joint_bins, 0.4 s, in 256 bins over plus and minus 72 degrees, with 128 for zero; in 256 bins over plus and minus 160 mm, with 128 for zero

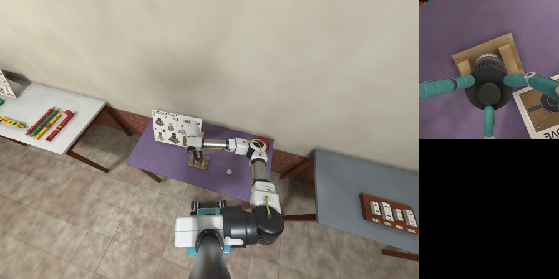R joints 68 15 -85 104 69 -95 67, 491 76 184, 0 0 -100, 94 35 0, 45, tips 0 -29 200, 25 14 200, -25 14 200. Torso joints 489. Base. Camera 43 -6 1216, 48 -1 -88, -3 -100 0

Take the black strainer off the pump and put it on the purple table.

127 128 127 127 127 129 128 67 128 128 128 128 128 128 128 128 128 128 128 128 128
